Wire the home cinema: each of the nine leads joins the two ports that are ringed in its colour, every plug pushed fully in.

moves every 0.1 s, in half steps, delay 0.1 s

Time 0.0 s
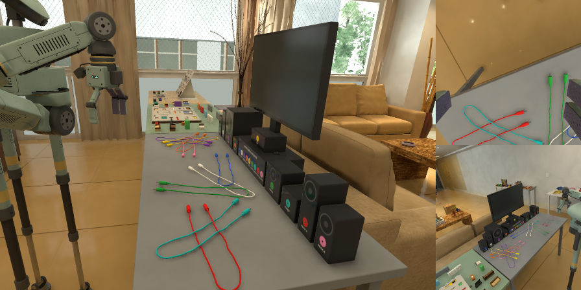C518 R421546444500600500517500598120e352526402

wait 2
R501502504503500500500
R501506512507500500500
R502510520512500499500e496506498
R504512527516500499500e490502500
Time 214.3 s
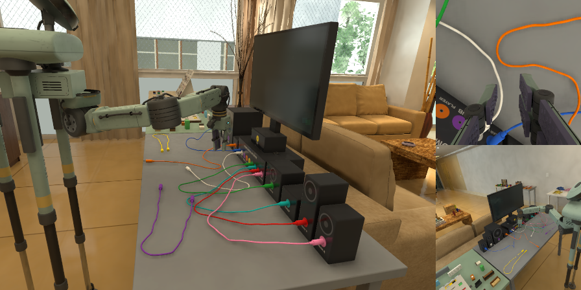C518 R502599543506599510411501545026e456545457

R448500463504436499500e473516443
R446502462506436501500e472522446
R445504463507436503500e472528449
R441508461507436503500e470530450
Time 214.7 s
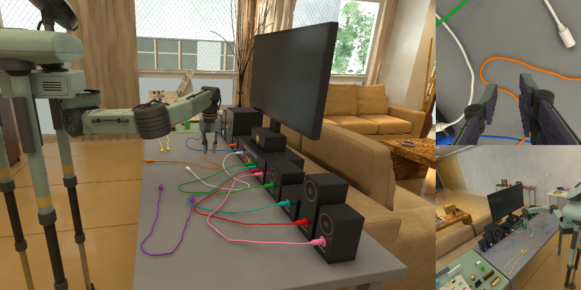C518 R490599535500599516400501500026e450549445

R437514456507436503500
R437520456504442502500
R442528460501450502500
R453528467501464502500
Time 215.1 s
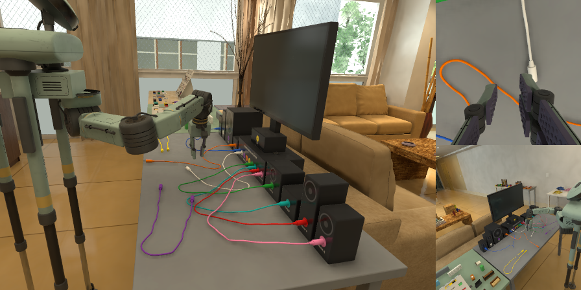C518 R477603526492598518410501457026e443558435

R468522479501478502500e481514479
R482514488
hold
R500500500498500501500
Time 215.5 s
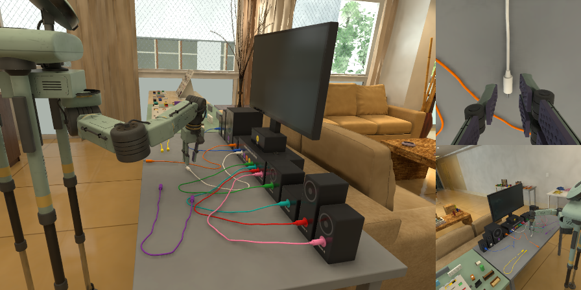C518 R472606523490598517414501448026e440560432

hold
R501502502
R500514503
R499528506
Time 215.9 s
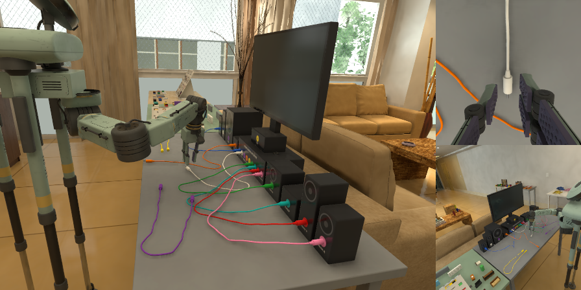C518 R472607523490598517414500448026e440559432

R499538506500498500500
R500542503
R500534500
R500524500
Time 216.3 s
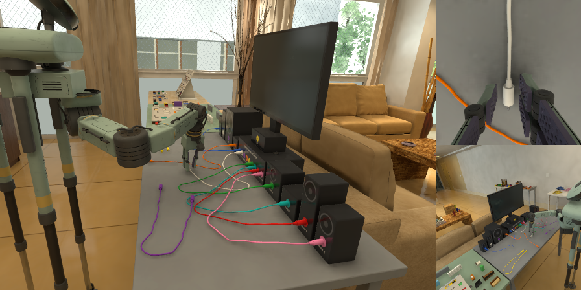C518 R472615524489598517415500447026e441564432

R500512500
hold
R500502500500500500474
hold
R500504500
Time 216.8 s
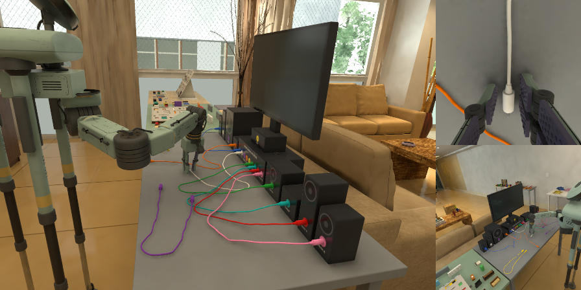C518 R472617524490598516415500447026e440565432

hold
hold
hold
hold
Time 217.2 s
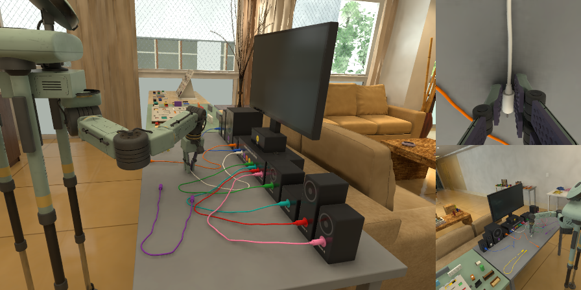C518 R472617524489598516415500447013e440566432

hold
R501482502e500488500
R501460502e502474499
R500438500
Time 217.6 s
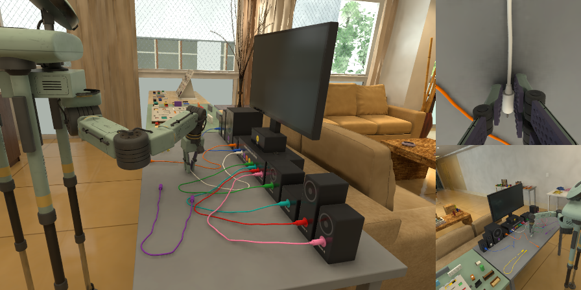C518 R472614524490598517415500447013e441563432

R500424500
R500430500e502460503
R500452500
R500476500
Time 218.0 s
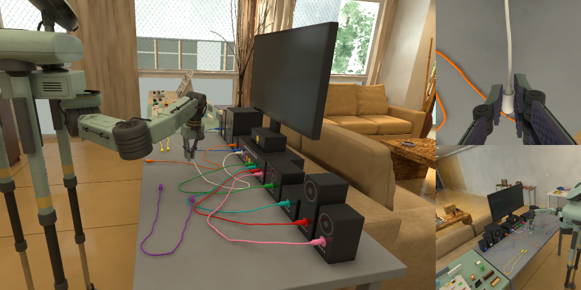C518 R472601524490598517415500447013e441557433

R500494500
hold
hold
B500502500
B501508500
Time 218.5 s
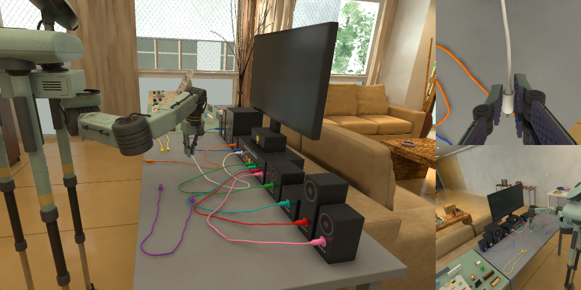C518 R472598524490598517415500447013e441555433

B502518500
B502527500
B503532500
B503535500
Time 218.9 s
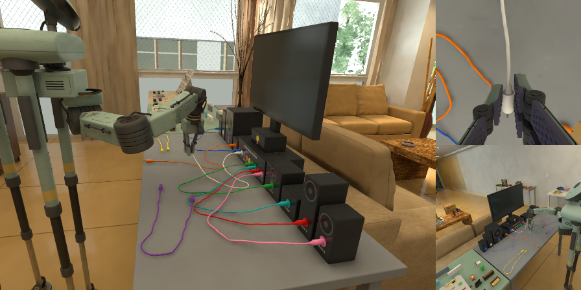C518 R471598533490598517415500447013e440555444

B503535500
B503531500
B503525500
B502517500
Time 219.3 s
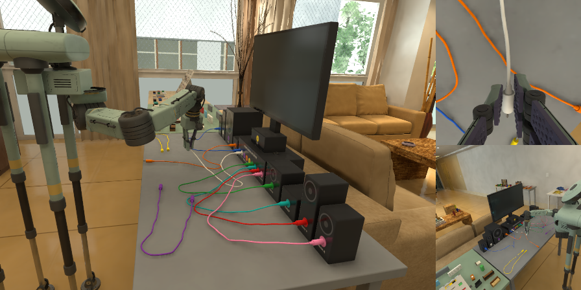C518 R469598546490598516415500447013e438555455

B500508500
hold
hold
hold
